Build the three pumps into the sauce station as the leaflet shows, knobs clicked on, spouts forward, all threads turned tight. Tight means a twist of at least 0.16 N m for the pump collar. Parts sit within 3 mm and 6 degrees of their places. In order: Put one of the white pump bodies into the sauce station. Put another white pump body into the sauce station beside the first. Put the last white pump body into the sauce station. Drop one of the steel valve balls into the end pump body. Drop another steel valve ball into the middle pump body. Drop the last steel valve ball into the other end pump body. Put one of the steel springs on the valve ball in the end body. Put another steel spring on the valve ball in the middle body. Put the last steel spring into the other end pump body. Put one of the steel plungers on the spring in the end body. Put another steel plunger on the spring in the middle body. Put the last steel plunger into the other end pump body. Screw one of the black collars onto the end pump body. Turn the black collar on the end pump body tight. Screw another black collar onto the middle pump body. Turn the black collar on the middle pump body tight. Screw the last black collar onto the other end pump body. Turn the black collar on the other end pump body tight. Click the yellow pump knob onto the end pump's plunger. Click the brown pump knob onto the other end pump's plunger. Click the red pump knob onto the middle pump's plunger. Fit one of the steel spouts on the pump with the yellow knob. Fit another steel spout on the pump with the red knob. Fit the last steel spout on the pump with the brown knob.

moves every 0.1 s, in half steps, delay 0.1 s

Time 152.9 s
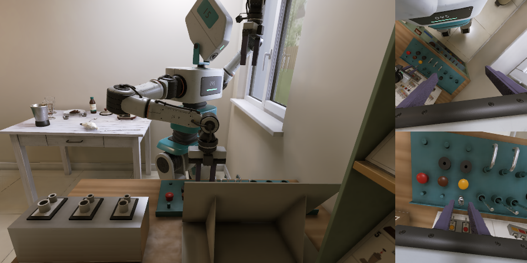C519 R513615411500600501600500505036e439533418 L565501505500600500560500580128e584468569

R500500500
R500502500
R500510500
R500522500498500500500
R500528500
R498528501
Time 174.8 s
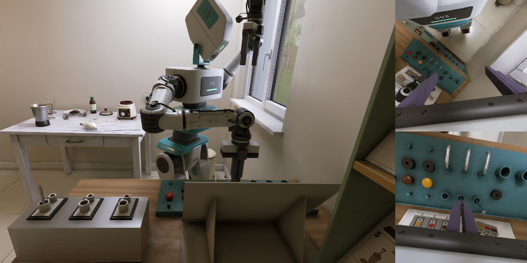C519 R542611416500600500600500505006e467547414 L565501505500600500560500580128e585468569

R491442496
R476436490e481468495
R446444476
R420458466
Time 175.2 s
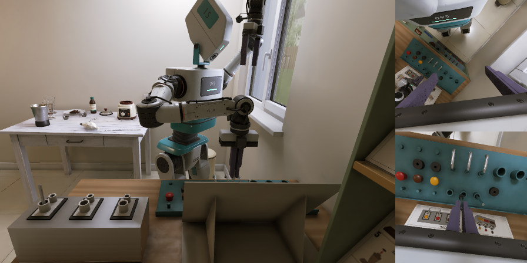C519 R539598415501600499600500505006e465542414 L565501506500600500560500580128e585468569

R407466461
R405468460
R407466461
R407466461
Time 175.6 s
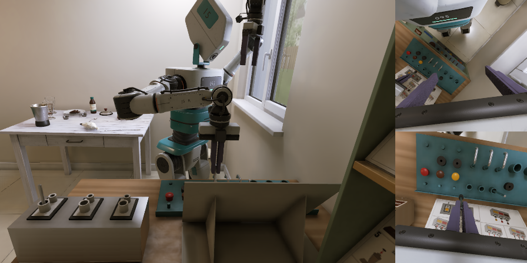C519 R519591406501600500600499505006e447537416 L565501505500600500560500580128e585468569

R405468460
R405468460500502502500
R405468460
R405466460
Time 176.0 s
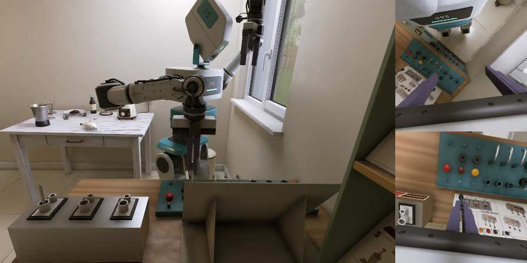C519 R498583398500600500600500505006e430531423 L565501505500600500560500580128e585468569

R405466460
R405468460
R405468458
R405468458
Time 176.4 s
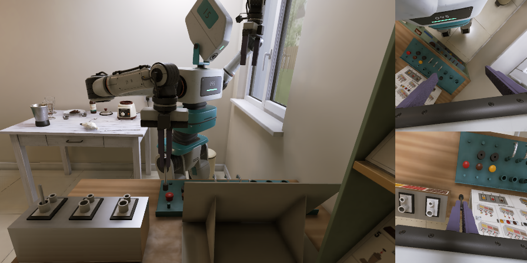C519 R477576389501600500600499505006e419527431 L565501505500600500560500580128e585468569

R405470460e476500521
R405476460e481498520
R403486460e484496517
R401494459500502502500
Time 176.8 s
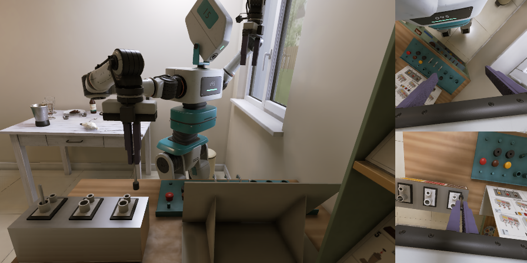C519 R456570380501600500600499505006e413526436 L565501505500600500560500580128e585468569

R401498457
R405500458
R420502466
R439504473
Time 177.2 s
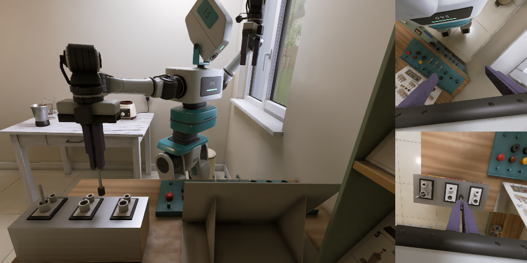C519 R435570371501600501600499504006e411525438 L565501505500600500560500580128e585468569

R459502482
R476502488
hold
hold
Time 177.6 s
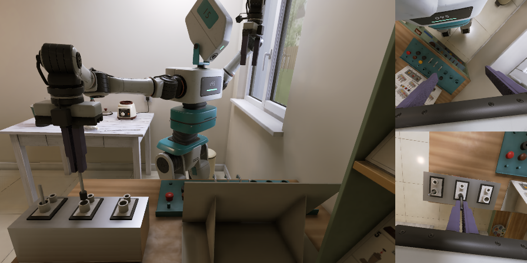C519 R427570368500600500600500504006e411524438 L565501505500600500560500580128e585468569

R500500500
hold
hold
hold
R500508500
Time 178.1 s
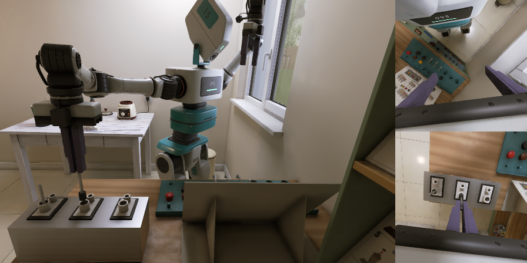C519 R427571367500600500600500504006e411524438 L565501505500600500560500580128e585468569

R500518500
R500522500502500500500
R500522500
R502532500
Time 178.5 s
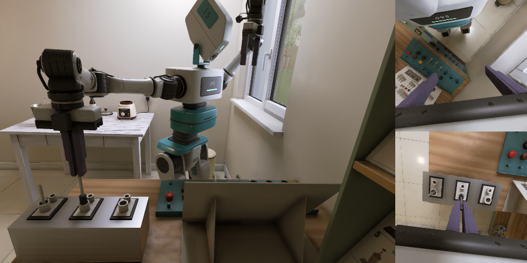C519 R427574367500600500600500504006e411524438 L565501505500600500560500580128e585468569

R500542500
R500548500
R500548500
R500538500
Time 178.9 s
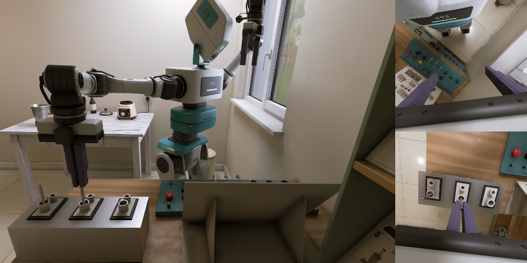C519 R427582367500600501600500504006e410524439 L565501505500600500560500580128e585468569

R500524500
R500510502
R500502500
hold
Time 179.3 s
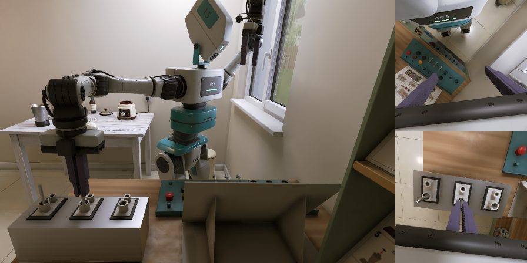C519 R427588367500600501600500504006e409524440 L565501505500600500560500580128e585468569

hold
R500502500500500500522
hold
hold
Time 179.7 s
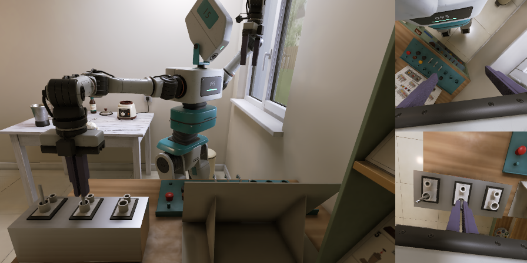C519 R427588367500600500600500504008e409524440 L565501506500600500560500580128e585468569

R500500500
hold
hold
hold
R500482500
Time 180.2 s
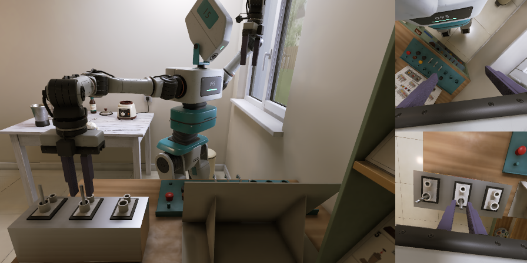C519 R427588367500600501600500504028e409524440 L565501506500600500560500580128e585468569

R502464500
R517446506
R537442515
R566464524e503506495
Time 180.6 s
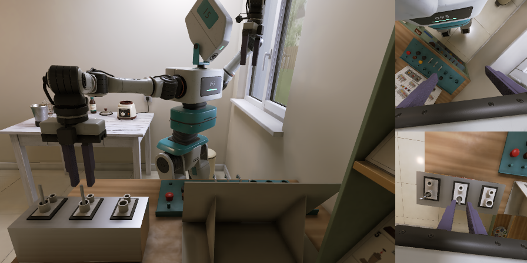C519 R429579368500600500600500504028e410524440 L565501505500600500560500580128e585468569

R589494532
R598514536
R598520538
R598520538
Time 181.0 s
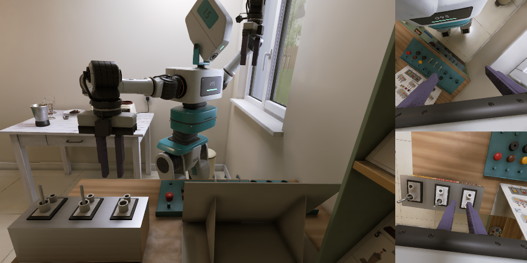C519 R448578376499600500600501504028e410525439 L565501505500600500560500580128e585468569

R598520538
R598520538500498498500
R598520536
R598518536
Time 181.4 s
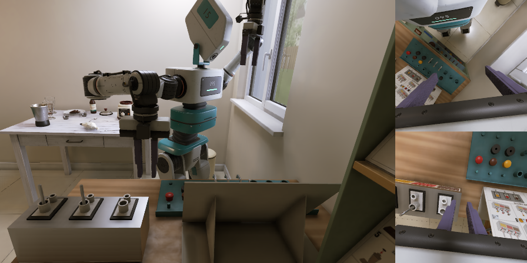C519 R470583384499600500600501504028e414526435 L565501505500600500560500580128e585468569

R596518538
R596520538
R598520536
R598520536
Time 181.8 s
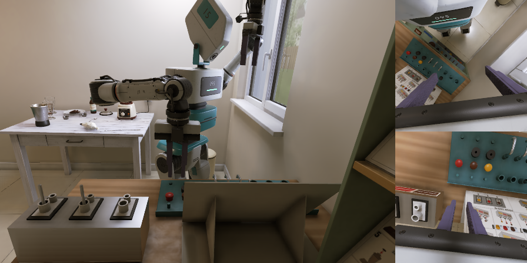C519 R491587392500600500600500504028e423529427 L565501506500600500560500580128e585468569

R598520538
R596518536e568514465
R596518536e576512469
R596518536e578520474
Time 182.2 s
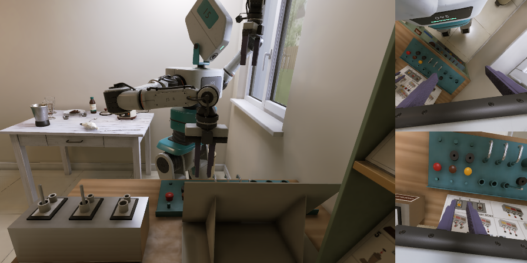C519 R512591400500600500600500504028e438534419 L565501505500600500560500580128e585468569

R598520538e586522478
R598520538
R596520536
R594520535
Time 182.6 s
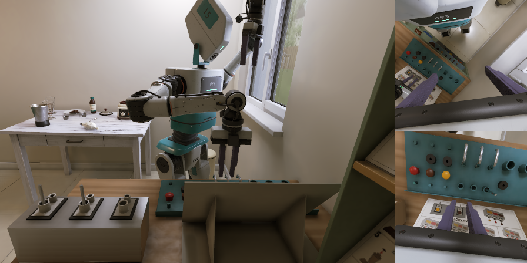C519 R534595408499600500600501504028e457538414 L565501505500600500560500580128e584468569

R590518535
R577514529499498498500
R560510523
R539508516
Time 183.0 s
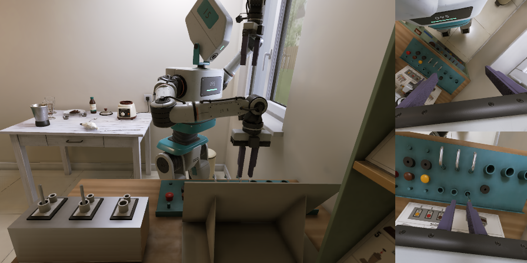C519 R552599415500600500600500505028e476541414 L565501505500600500560500580128e584468569

R523504508
R511502505
hold
hold
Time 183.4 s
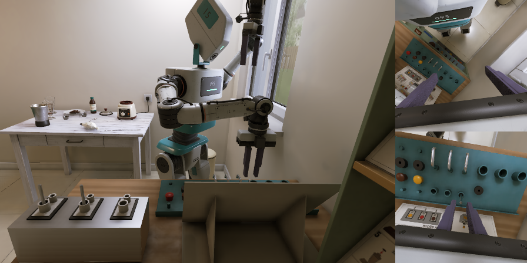C519 R556600417500600500600500505028e482542415 L565501505500600500560500580128e584468569

hold
R499516498
R500532498
R500542500
R500544500e500510502
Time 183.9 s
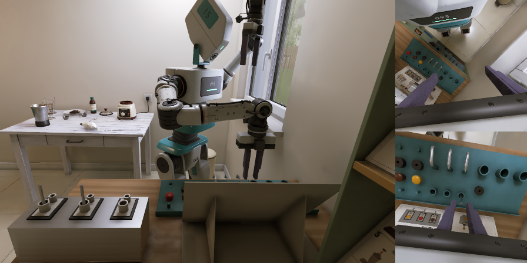C519 R556603417500600500600500505028e481544415 L565501506500600500560500580128e585468569

R500534500
R500520500500500500500
R500510500
hold
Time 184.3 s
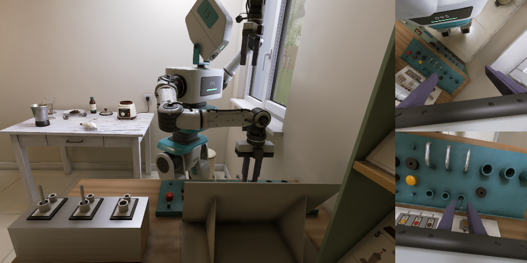C519 R556611417500600500600500505028e481546415 L565501505500600500560500580128e585468569

R500500500
R500500500500500500472
hold
hold
hold
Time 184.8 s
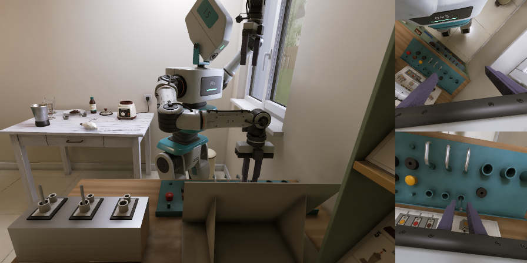C519 R556611417500600500600500505027e481546415 L565501505500600500560500580128e585468569

hold
hold
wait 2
R500480500
R498460500
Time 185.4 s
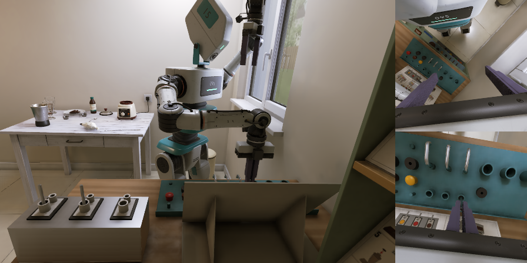C519 R556611417500600500600500505006e481546415 L565501505500600500560500580128e585468569

R491442496
R476436490
R448440475
R422454464
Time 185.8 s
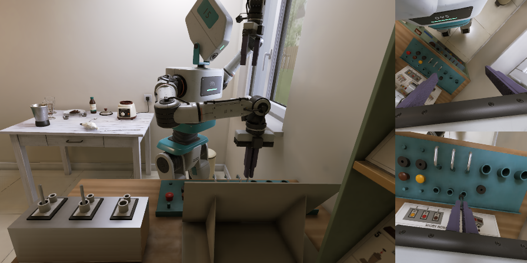C519 R553598415500600500600500505006e479542414 L565501506500600500560500580128e585468569

R410460457
R408462457
R410462457
R410462457
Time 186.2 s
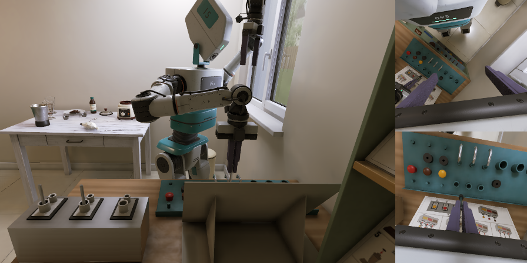C519 R533589406501600500600499505006e462538413 L565501505500600500560500580128e585468569

R408462457501502502500
R408462457
R408462457
R408464455
